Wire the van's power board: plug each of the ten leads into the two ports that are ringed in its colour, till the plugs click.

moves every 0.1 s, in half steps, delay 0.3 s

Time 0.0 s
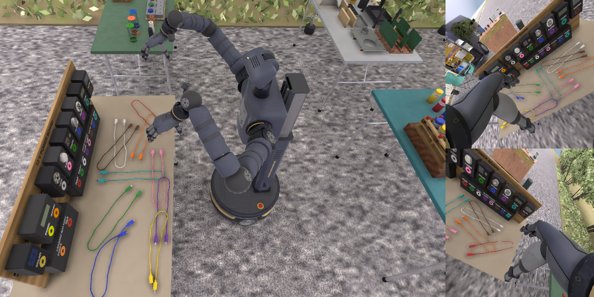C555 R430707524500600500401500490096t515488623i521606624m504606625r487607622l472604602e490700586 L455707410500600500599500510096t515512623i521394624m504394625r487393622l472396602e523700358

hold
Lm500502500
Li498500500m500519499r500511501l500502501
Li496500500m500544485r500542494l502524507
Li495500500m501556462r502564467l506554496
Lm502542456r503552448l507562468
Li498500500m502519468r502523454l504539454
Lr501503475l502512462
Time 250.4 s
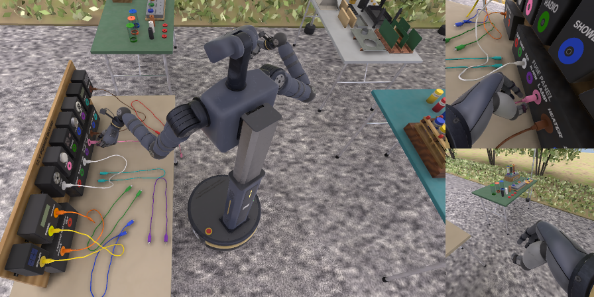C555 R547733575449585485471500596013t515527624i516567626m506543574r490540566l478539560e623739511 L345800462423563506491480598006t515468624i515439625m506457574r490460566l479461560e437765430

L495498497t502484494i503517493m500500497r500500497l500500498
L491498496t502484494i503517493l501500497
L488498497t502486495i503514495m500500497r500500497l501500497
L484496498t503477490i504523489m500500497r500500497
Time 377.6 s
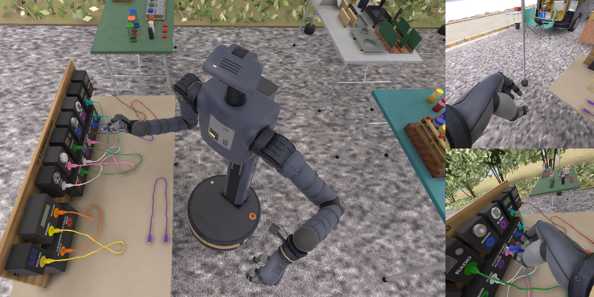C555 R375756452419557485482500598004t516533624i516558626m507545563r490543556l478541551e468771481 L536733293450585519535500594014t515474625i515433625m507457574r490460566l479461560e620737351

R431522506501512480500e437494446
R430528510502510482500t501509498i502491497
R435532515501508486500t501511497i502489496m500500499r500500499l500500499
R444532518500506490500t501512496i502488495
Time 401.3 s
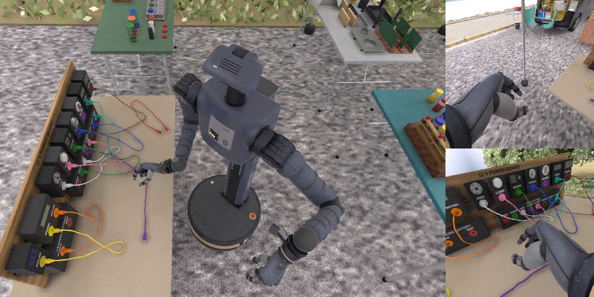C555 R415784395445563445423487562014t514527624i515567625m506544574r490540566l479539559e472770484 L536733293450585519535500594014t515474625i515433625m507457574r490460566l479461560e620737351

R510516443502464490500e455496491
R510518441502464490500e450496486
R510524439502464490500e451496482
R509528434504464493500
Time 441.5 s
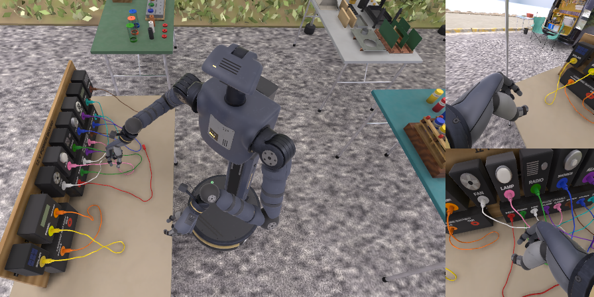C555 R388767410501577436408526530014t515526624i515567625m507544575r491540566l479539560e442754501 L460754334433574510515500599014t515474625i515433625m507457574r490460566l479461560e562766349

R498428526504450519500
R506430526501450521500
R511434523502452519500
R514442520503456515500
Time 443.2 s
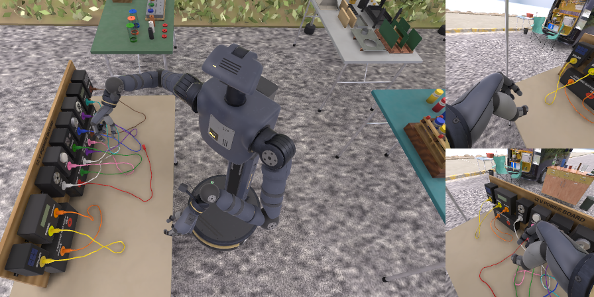C555 R388734422526585453412500452014t515526624i515567625m507544575r491540566l479539560e433731518 L460754334433574510515500599014t515474625i515433625m507457574r490460566l479461560e562766349

B500500454
L500500502 B500500446
R501500502 B500500439
L500500502 B500500433
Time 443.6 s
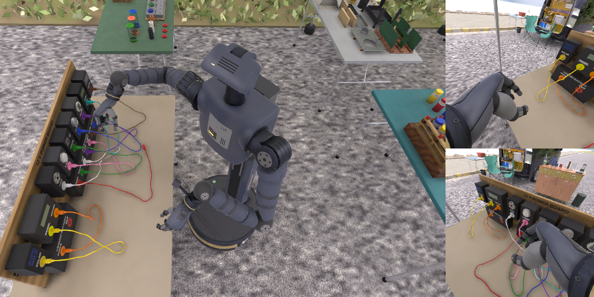C555 R387734435521585451408500460014t515526624i515567625m507544575r491540566l479539560e440731525 L451754340434574516524500597014t515474625i515433625m507457574r490460566l479461560e556766346

L500498502 B500500428
B500500423
B500500420
L500500500 B500500418
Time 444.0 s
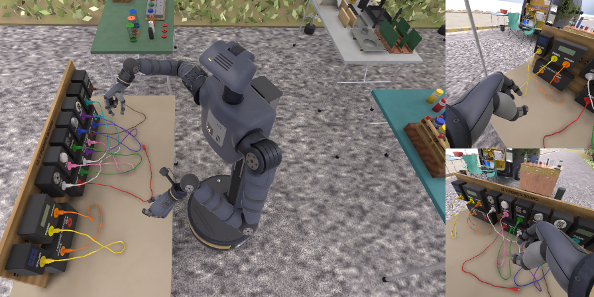C555 R390734462512585448402500478014t515526624i515567625m507544575r491540566l479539560e457732538 L435754356438574528541500591014t515474625i515433625m507457574r490460566l479461560e540767343

B500500417
B500500417
B500500418
B500500421
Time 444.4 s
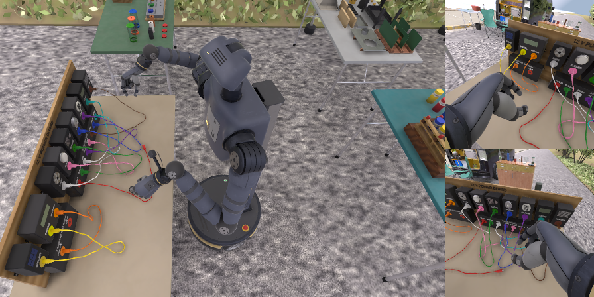C555 R399734489501585447400500498014t515526624i515567625m507544575r491540566l479539560e484732552 L421754377445574540559500581014t515474625i515433625m507457574r490460566l479461560e518767343

B500500425
B500500431
B500500437
B500500443
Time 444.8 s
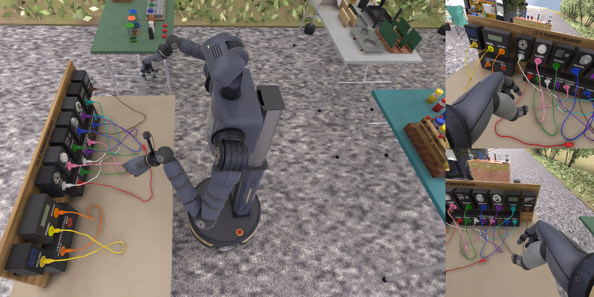C555 R418734522487585448403500525014t515526624i515567625m507544575r491540566l479539560e513732559 L410754408458574553579500562014t515474625i515433625m507457574r490460566l479461560e496767348

B500500450
B500500459
R499500498 L500500498 B500500468
B500500477
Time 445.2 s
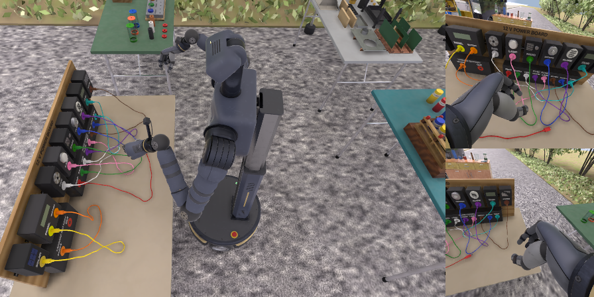C555 R436734540478585452409500542014t515526624i515567625m507544575r491540566l479539560e538732559 L407754430468574560589500546014t515474625i515433625m507457574r490460566l479461560e481767355

B500500487
R497498497 L499500496
hold
R498500500
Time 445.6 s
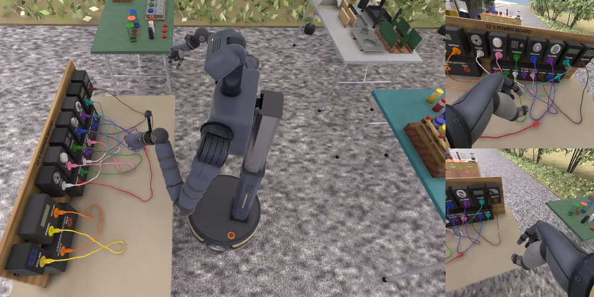C555 R446734548473585454414500550014t515526624i515567625m507544575r491540566l479539560e550732558 L407754440474574562592500539014t515474625i515433625m507457574r490460566l479461560e473767360

L500500500
R502500500
hold
hold
hold
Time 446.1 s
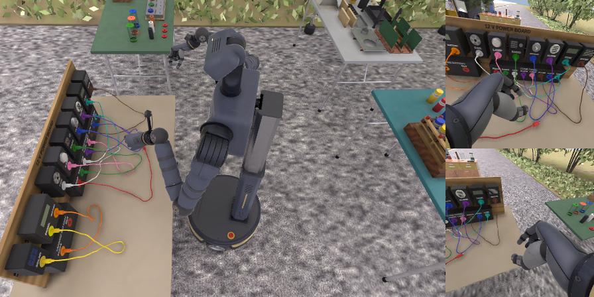C555 R445734548473585454414500550014t515526624i515567625m507544575r491540566l479539560e551731558 L407754440474574563592500538014t515474625i515433625m507457574r490460566l479461560e472766360

L495504503
L492514508
L502538511502498500500
L516564512502496500500
L521584517502494500500e555514493
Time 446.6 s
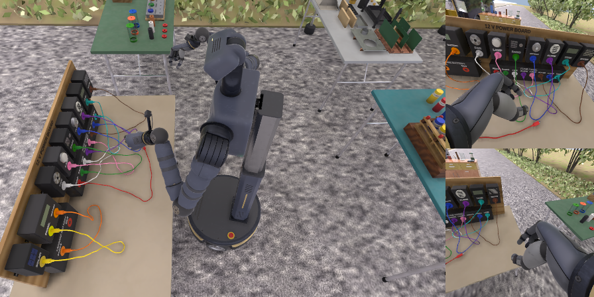C555 R446734548473585454414500550014t515526624i515567625m507544575r491540566l479539560e551732558 L407755440474574563592500538014t515474625i515433625m507457574r490460566l479461560e472766360

L515594522504494501500e552512498
L508598527504496501500e546512505
L506598528501496502500e540512514
L504596528501496502500e534510520
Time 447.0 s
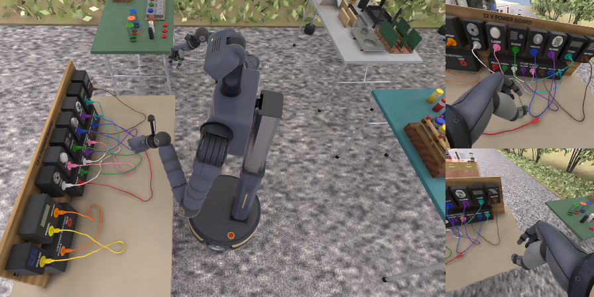C555 R446734548473585454414500550014t515526624i515567625m507544575r491540566l479539560e551732558 L409767443472573563591500541014t515474625i515433625m507457574r490460566l479461560e480769360

L503592530502496500500e527510525
L500582527e518508529
L496570526502498500500e512506529
L495552521e505504524
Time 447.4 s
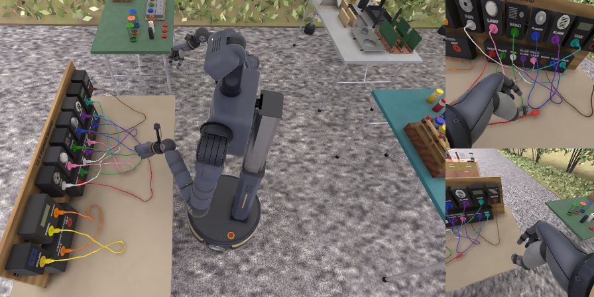C555 R446734548473585454414500550014t515526624i515567625m507544575r491540566l479539560e551732558 L410788449469571563590500543014t515474625i515433625m507457574r490460566l479461560e489771362

L494536515
L496520507
L497508503
hold
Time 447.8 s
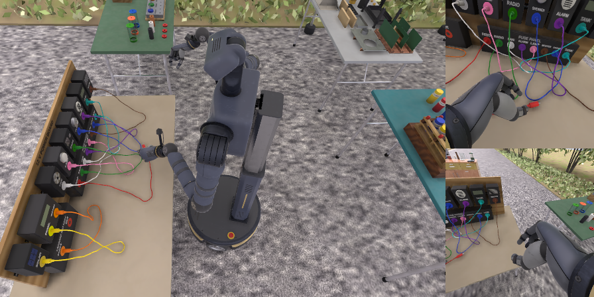C555 R446734548473585454414500550014t515526624i515567625m507544575r491540566l479539560e551731558 L409803455468570564589500545014t515474625i515433625m507457574r490460566l479461560e492773368

hold
hold
L495504511500498500500
L490508524
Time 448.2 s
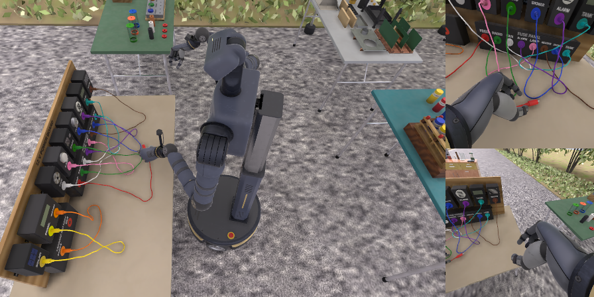C555 R446734548473585454414500550014t515526624i515567625m507544575r491540566l479539560e551731558 L409806456468570564589500545014t515474625i515433625m507457574r490460566l479461560e492773370

L488516534500498500500
L488524534
L490528526
L494528515
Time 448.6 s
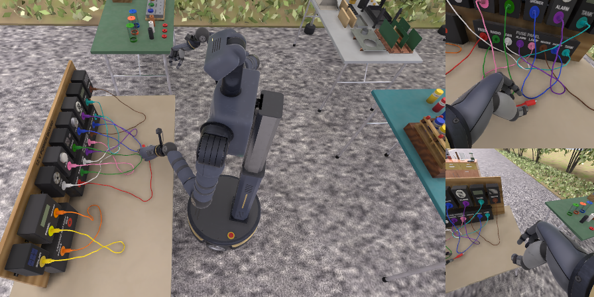C555 R446734548473585454414500550014t515526624i515567625m507544575r491540566l479539560e551732558 L407807459468570563589500546014t515474625i515433625m507457574r490460566l479461560e491773373

L497522505
L500514502e495500503
L500506500e494500499
hold
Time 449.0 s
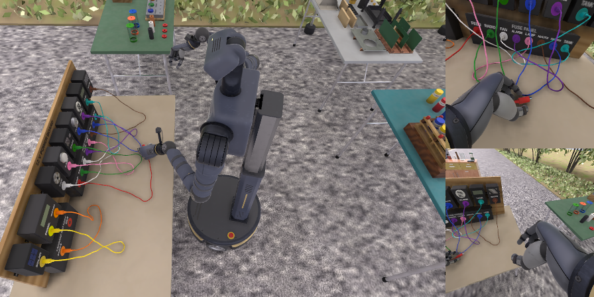C555 R446734548473585454414500550014t515526624i515567625m507544575r491540566l479539560e551732558 L405813464468571563589500546014t515474625i515433625m507457574r490460566l479461560e490773379

hold
Lt499495500i500504500
Lt499494500i500505500
Lt499494500i500505500
Lt499494499i500505500
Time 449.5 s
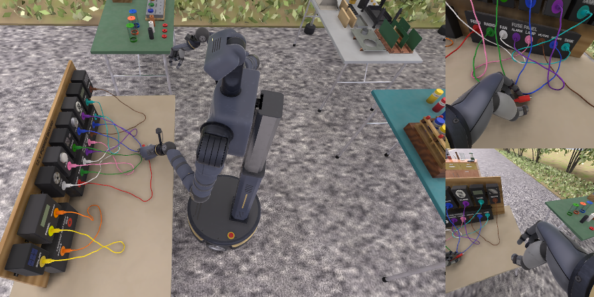C555 R446734548473585454414500550014t515526624i515567625m507544575r491540566l479539560e551732558 L405814464467570563589500546014t516474625i515433625m507457574r490460566l479461560e489773379

Lt500494499i501505500
Lt500494500i501505500
Lt500497499i501504499m500500499
L500502500t500491497i501510496m500500497r500499498l500500498
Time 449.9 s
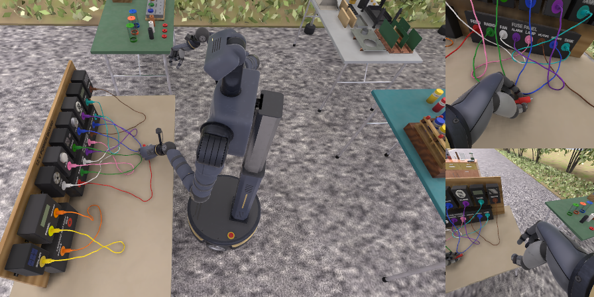C555 R446734548473585454414500550014t515526624i515567625m507544575r491540566l479539560e551732558 L405814464467570563589500546005t516468625i515438626m507457575r490460566l479461560e489773379

Lt501486494i502515494r500500497
Lt501484494i503515494m500500497l501500497
Lt501483494m500500497r500500497
Li502515495m500500497r500500497l501499498
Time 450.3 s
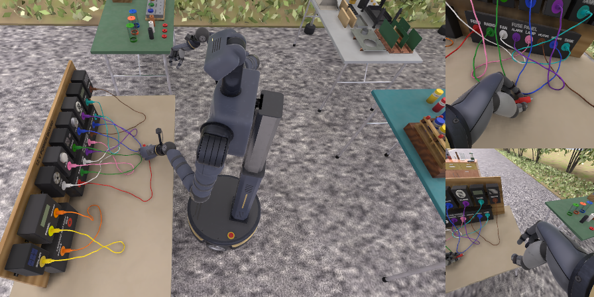C555 R446734548473585454414500550014t515526624i515567625m507544575r491540566l479539560e551732558 L405814464467570563589500546003t516466625i516441625m507457573r490460565l479461559e489773379

Lt500484495m500500497l500500498
Lt501484495m500500497r500500497l500500498
hold
L500500500m500500497r499500497l500499498
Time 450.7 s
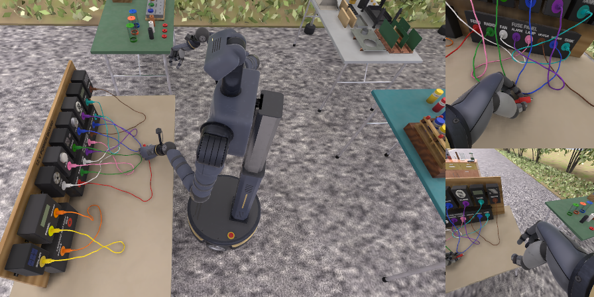C555 R446734548473585454414500550014t515526624i515567625m507544575r491540566l479539560e551732558 L405814464467570563589500546002t516465624i516441625m507457569r491460561l479460556e489773379

L500490498
L499476496500498500500t501487496i502513496m500500497r500499498l500499498
L502452482500496500500t501489497i502510497m500499498l500499498
L504434466500492500500m500499498
L506432448500482500500i502511496r499499499l500499499e504498468
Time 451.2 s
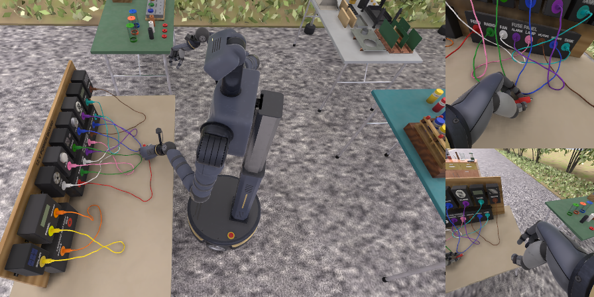C555 R446734548473585454414500550014t515526624i515567625m507544575r491540566l479539560e551732558 L405813464468571563589500546002t516465624i516441625m507456566r490460558l479460553e489773379

L505442435500472500500t501487495i502513495m500499499e496496464
L503452429500468500500t502485495i502514495r499499499e488494462
L499462426500466500500t502484494i502515494r500498499e495496470
L496470423500464500500e509498481
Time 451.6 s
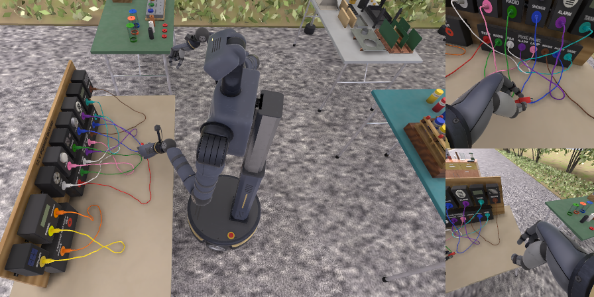C555 R446734548473585454414500550014t515526624i515567625m507544575r491540566l479539560e551732558 L406801457463571560585500552003t515466625i516441626m507455563r490459557l478459551e491773375

L494476422498464500500e518500492
L491480424498466500500e517502496
L487484423500466500500e513502497
L482488422500464500500e509502498
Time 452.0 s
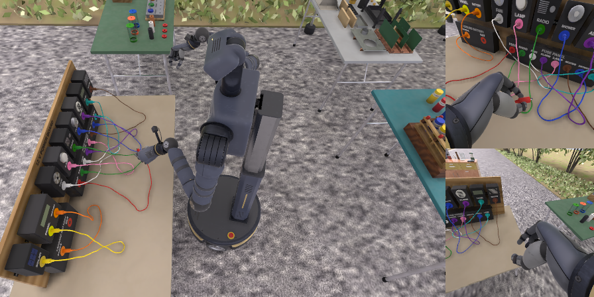C555 R446734548473585454414500550014t515526624i515567625m507544575r491540566l479539560e551732558 L406793443451571551572499569003t516465624i516441625m507455563r490457556l478458551e491773368

L479492423500464500500e503500503
L477496425500464500500e499500504
L472498426500466500500
L468498427498466500500
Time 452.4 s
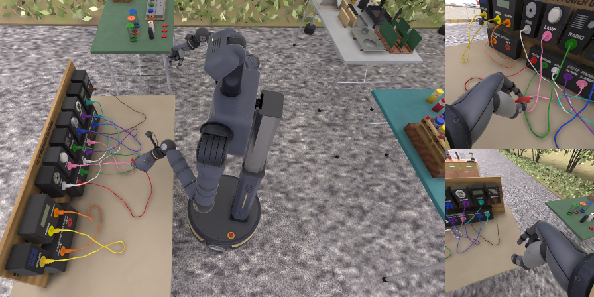C555 R446734548473585454414500550014t515526624i515567625m507544575r491540566l479539560e551732558 L403789424439571535550500587003t516465624i516441625m507455563r490457556l478458551e493773367

L466502426498466500500e478498507
L462504427500466500500e466496498
L455506428500466500500e457494498
L451510429500466500500e451492499
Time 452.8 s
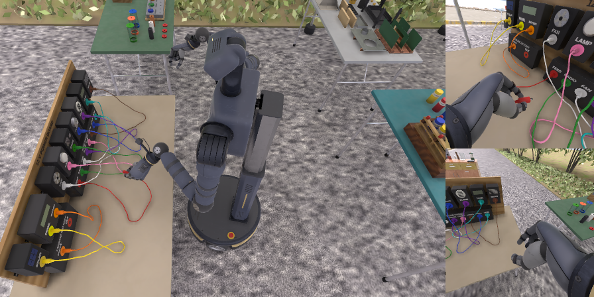C555 R446734548473585454414500550014t515526624i515567625m507544575r491540566l479539560e551732558 L397788407432571519527500596003t516465624i516441625m507455563r490457556l478458551e493773368

L447512430500468500500e450490504
L441512428498468500500e450488511
L437514429500472500500e447486514
L430516430500478500500e445484505
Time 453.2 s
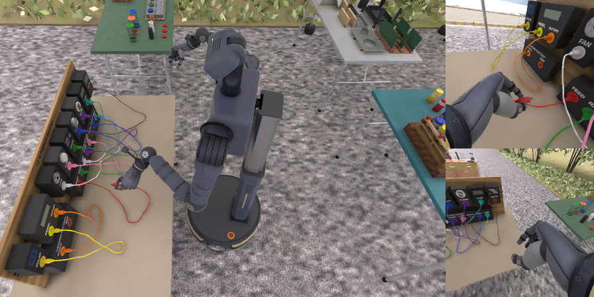C555 R446734548473585454414500550014t515526624i515567625m507544575r491540566l479539560e551732558 L388790391430571502502499600003t516465624i516441625m507455563r490457556l478458551e484772368

L426518429500486498500e446482502
L424518429500492500500e451480501
L426520429500498500500
L436518431
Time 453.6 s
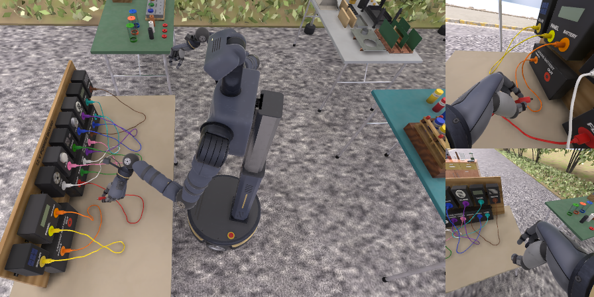C555 R446734548473585454414500550014t515526624i515567625m507544575r491540566l479539560e551732558 L375793375431571487481500598003t516465624i516441625m507455563r490457556l478458551e473769370

L449514437
L467510449
L482506463
L493502478
